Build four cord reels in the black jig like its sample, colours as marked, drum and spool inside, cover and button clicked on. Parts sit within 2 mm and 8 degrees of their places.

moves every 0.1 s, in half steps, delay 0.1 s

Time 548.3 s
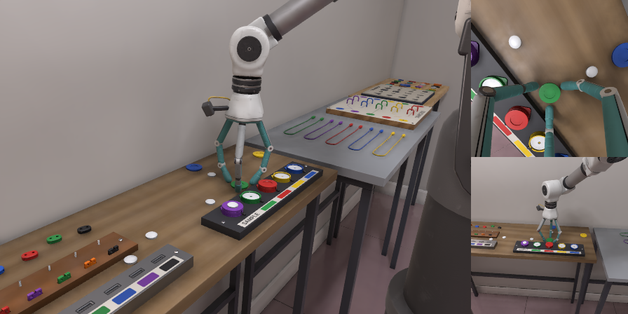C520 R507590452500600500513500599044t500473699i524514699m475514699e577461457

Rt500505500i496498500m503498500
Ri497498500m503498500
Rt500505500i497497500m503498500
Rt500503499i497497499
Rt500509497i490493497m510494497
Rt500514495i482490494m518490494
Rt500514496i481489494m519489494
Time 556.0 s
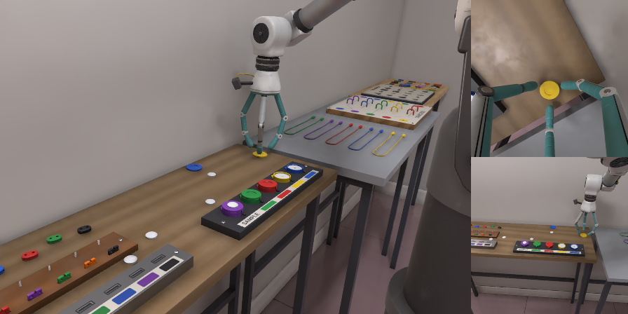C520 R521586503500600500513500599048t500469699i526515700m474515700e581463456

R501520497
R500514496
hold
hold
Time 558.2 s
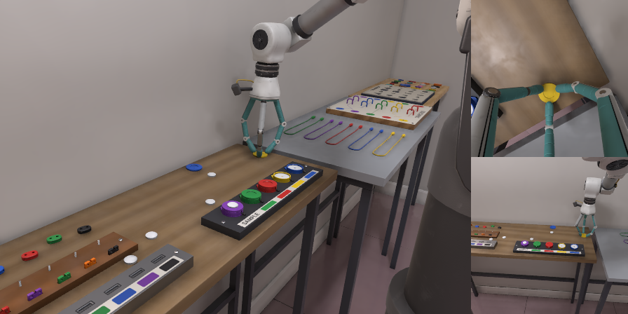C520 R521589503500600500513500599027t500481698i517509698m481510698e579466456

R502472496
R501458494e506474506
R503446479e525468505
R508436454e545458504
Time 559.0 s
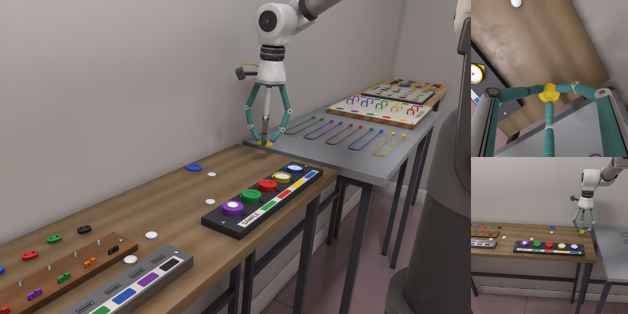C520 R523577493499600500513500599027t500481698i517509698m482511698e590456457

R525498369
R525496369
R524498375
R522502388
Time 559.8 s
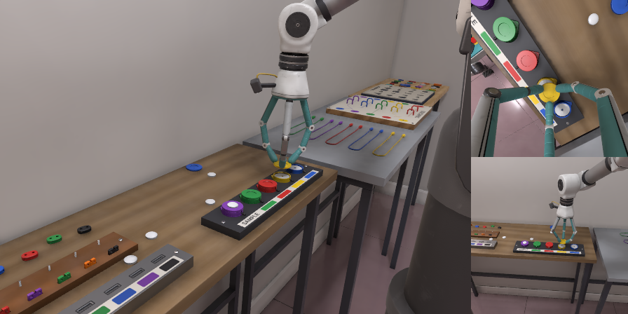C520 R531578458500600500513500599027t500481698i517509698m482511698e603453454

hold
hold
hold
R499506498
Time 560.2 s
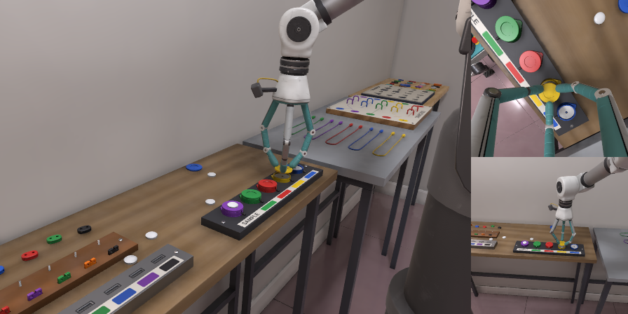C520 R531580456500600500513500599027t500481698i517509698m482511698e602454454

R499514498
R499516498
R499514498
R501512497
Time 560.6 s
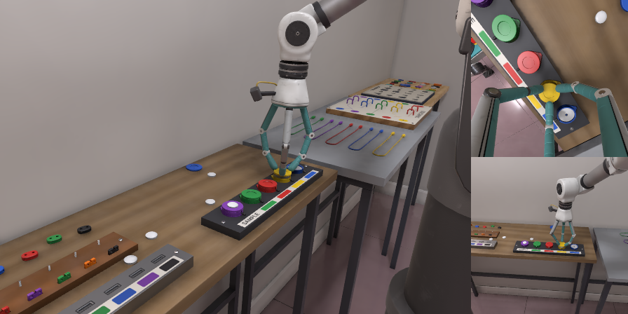C520 R531582457500600500513500599027t500481698i517509698m482511698e601454455

R501514497
R501516497
R501522497e483506504
R501528497
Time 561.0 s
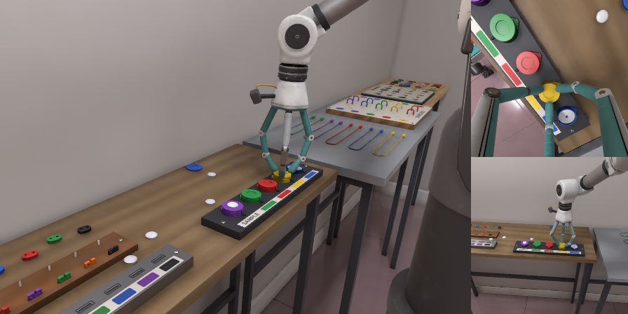C520 R530583457500600500513500599027t500482698i517510698m481511698e600455455

R501530497
hold
R502530499
hold
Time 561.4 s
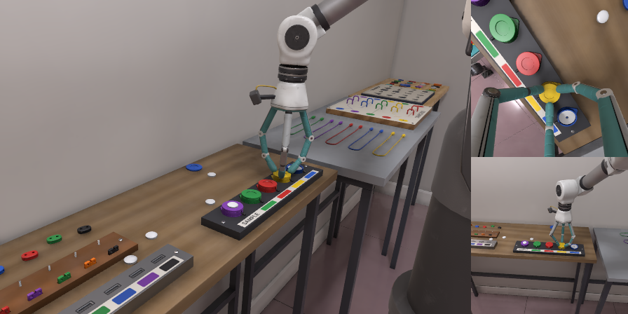C520 R530583456499600500513500599027t500482697i517511697m481511697e599455455

hold
R503522498t500508498i487492496m515491496
R503514498t500501500i496497499m506496499
R503506498t500492502i505502502m497502502
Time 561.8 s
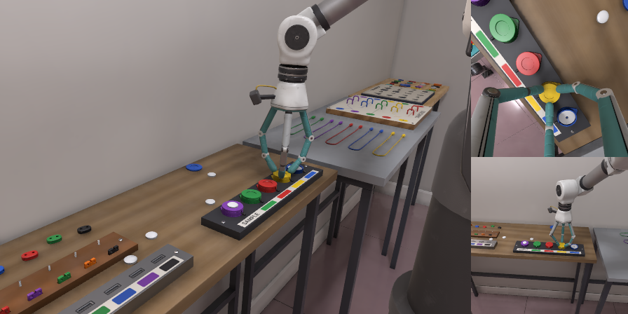C520 R530583457499600500513500599027t500482697i517510697m481511697e599455455

R503500498t500489503i509505503m494504503
R502496496t500487503i510506503m492505503
R502492496t500488502m492505502
R500486496t500493501i501501500m498501500
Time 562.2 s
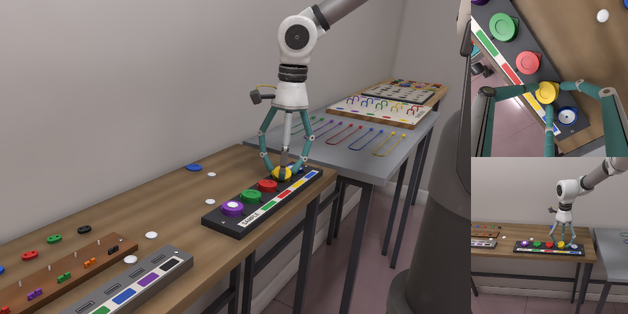C520 R531583457500600500513500599047t500470700i526515700m475515700e600454455

R500480496t500499500m501500500
R498474497503510501500t500503500m502499500
R494472499501526502500
R479472504502550503500t500503500
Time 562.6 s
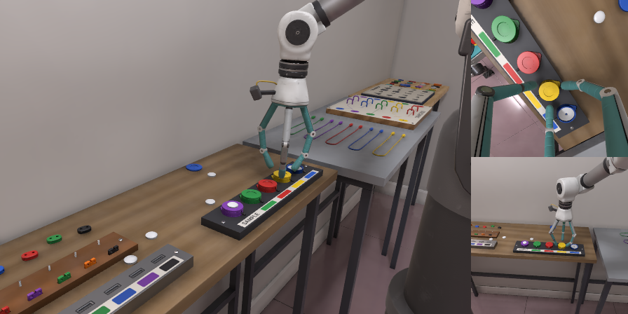C520 R530581457500600500516500599048t500469700i526515700m474515700e601454455

R465474508502572506500
R449482514503590508500
R441488519501602509500
R437494520501608509500e461506509
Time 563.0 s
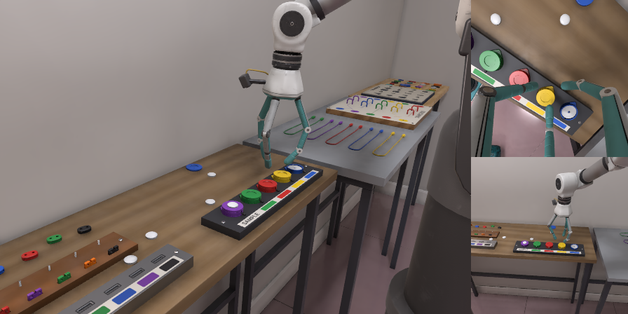C520 R524577459497600502554500584046t500471700i526515700m475515700e600453455

R434496519500610512500e458508508
R434496519499610513500e459508507
R435498521497610514500e461510506
R437498520497610514500e458510506
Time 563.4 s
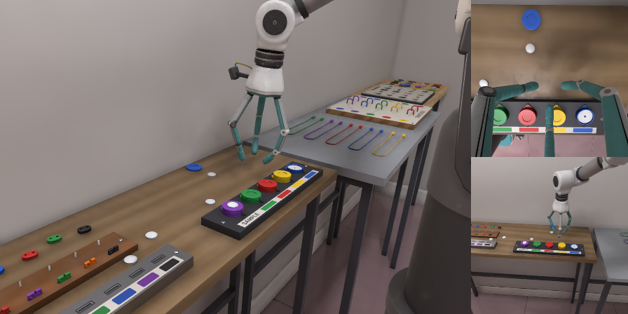C520 R513577463493600505593505538046t500471700i526515700m475515700e594455456

R435498521495610515500
R434496519494610516500
R435498521494610516500
R437498520492610517500
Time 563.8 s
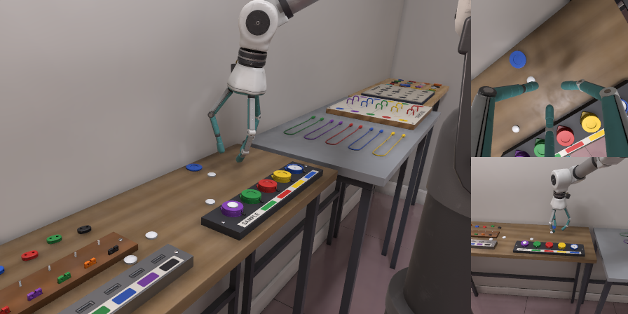C520 R502577467488599507596513476046t500471700i526515700m475515700e586456457

R434498519490608518500
R435498518489608519500
R435498518489608519500e461512499
R438500519488608522500e458514498
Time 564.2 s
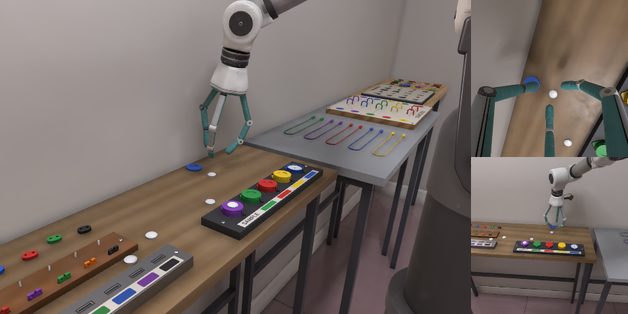C520 R491577471484598510563518425046t500471700i526515700m475515700e580459457

R440508518487606520500e457516497
R452518514487596520500
R465526508488580518500
R479528504492552513500
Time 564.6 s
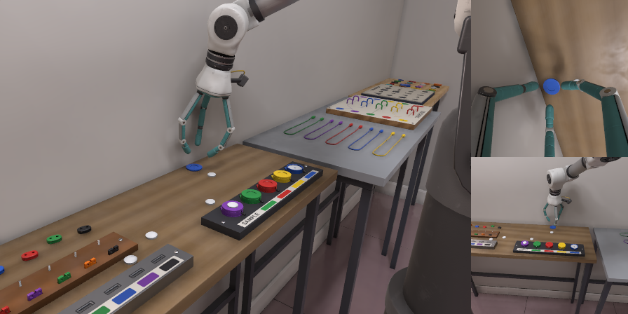C520 R481579474480597513509515402046t500471700i526515700m475515700e573462457

R489522502497528507500
R497514499
hold
hold
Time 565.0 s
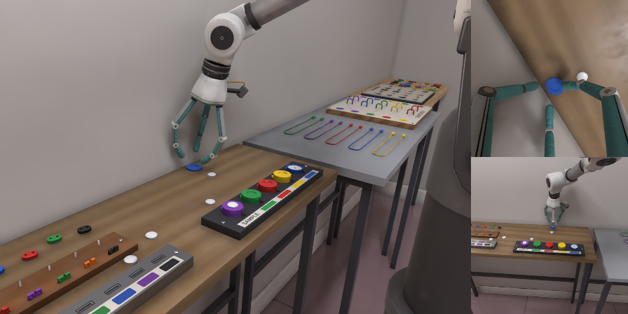C520 R479583475479597515491513401046t500471700i526515700m475515700e570465456

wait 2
R501498497
Rt500507500i495497500m505497500
R499500498t500512500i490494500m510494500
R496500498t500513500i489493500m511493500
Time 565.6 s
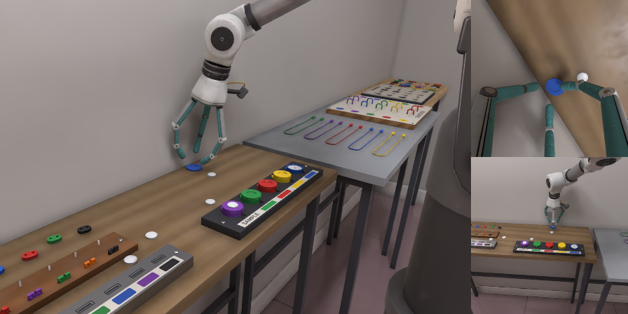C520 R479583475479597515491513401039t500475700i523514700m478513700e570465456

R496502498t500506500i490494500m505497500
R497502499t500505500i495497500m505497500
R497502499t500505498i496498498m506497498
R497504499t500512496i488493495m514492495
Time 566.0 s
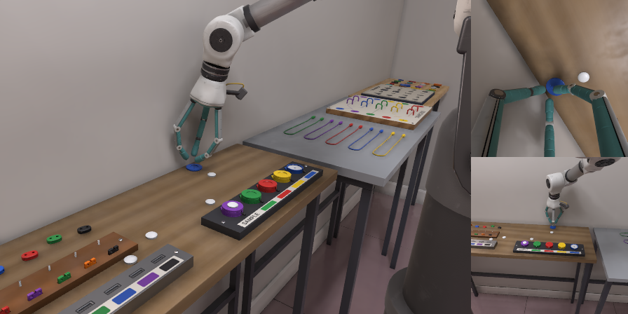C520 R479584476479597515491513401015t500486700i512507700m487507700e569465456

R498510497t500499500i500500501m501500500
R498514497t500496502i503502502m496502502
R500518496i505503502
R501516497
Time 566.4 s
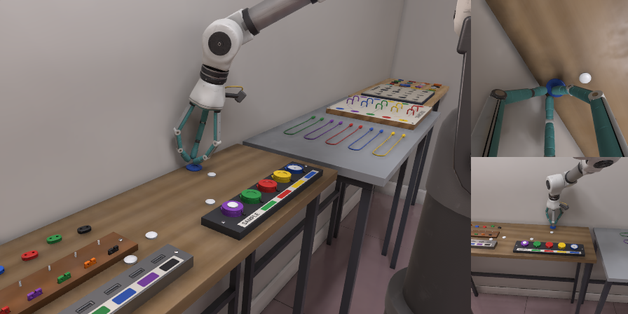C520 R478586476479597515491513401011t500488699i510506699m490506699e568466456

R501514497
R506508498
R513504499
R523502502
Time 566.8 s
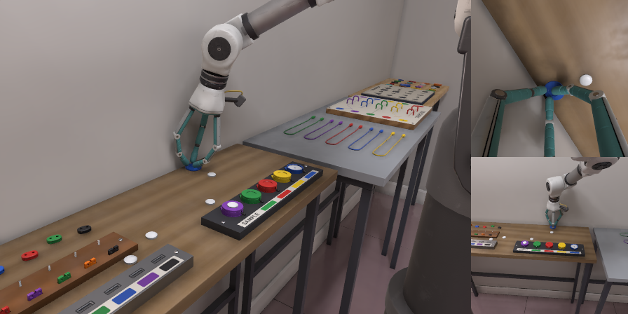C520 R478588476478597515491513401011t500487700i509505698m489506699e567468455

R531502504i504501502
R538502504i505502502
R541502504
R544500505i506503502m500501500
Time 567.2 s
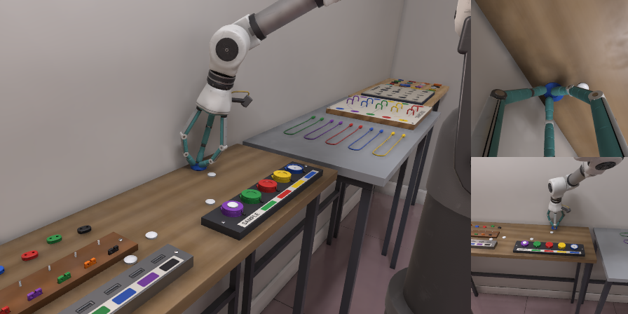C520 R483588477478596515491513401010t500487700i508505698m489506699e571467456

R543502503i507503503
R541502504i508503503
R537502502
R529496500i509503503
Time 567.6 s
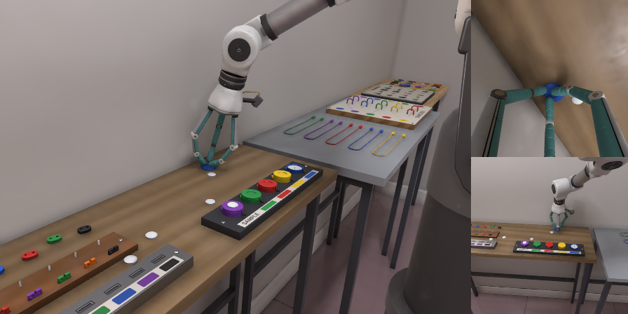C520 R489588478478596515491513401011t500487700i508506698m489507699e576466456

R519486500i510503503
R509482499i510503503
hold
Ri501501501
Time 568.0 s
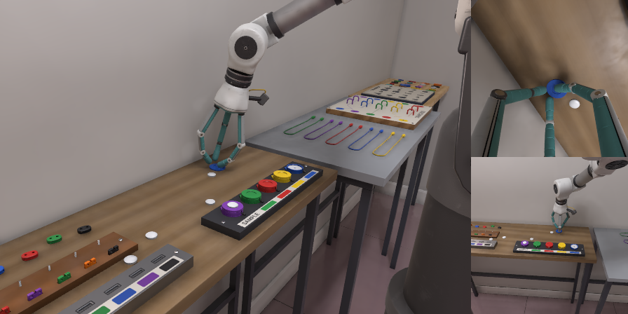C520 R492587478478597515491513401017t500487700i517508701m489507699e580465456

Ri495498499
Ri494498498
hold
R502494496t500497500i500501499m498501500
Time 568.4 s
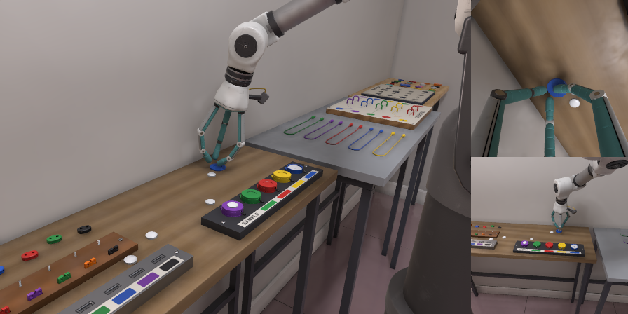C520 R492586478479597515491513401014t500487700i512507700m489507699e580465456

R501480494497500495500t500492500i506504500m493504500
R501466494492500488500t500487500i511506500m488506500
R500452496488500482500t500486500i512507500m487507500
R498450497485500477500
